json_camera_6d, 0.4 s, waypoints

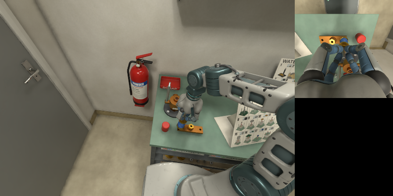R 190 92 677, 0 63 78, -60 -62 51, 16, tips 0 -16 157, 15 0 157, 0 20 158, -19 0 157. Base. Camera 1559, 0 -63 -78
{"arm": {"position": [0.190, 0.092, 0.677], "rotation": [-0.801, 0.467, -0.374, -0.598, -0.620, 0.507], "gripper": 0.016, "thumb": [0.000, -0.016, 0.157], "index": [0.015, 0.000, 0.157], "middle": [0.000, 0.020, 0.158], "ring": [-0.019, 0.000, 0.157]}, "base": [0.000, 0.000, 0.000]}

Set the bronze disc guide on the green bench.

{"arm": {"position": [0.190, 0.087, 0.672], "rotation": [-0.801, 0.467, -0.374, -0.598, -0.620, 0.507], "gripper": 0.029, "thumb": [0.000, -0.024, 0.157], "index": [0.024, 0.000, 0.157], "middle": [0.000, 0.024, 0.157], "ring": [-0.024, 0.000, 0.158]}, "base": [0.000, 0.000, 0.000]}
